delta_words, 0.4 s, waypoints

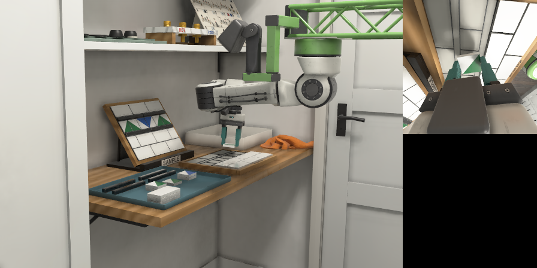R 122 362 2025, -8 100 -5, 95 6 -29, 48. Base. Camera 438, 0 16 99, 100 -1 0

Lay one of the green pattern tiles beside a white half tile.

R right 40 down 12 away 72 cw 14 tipleft 1 close 10 B500500500
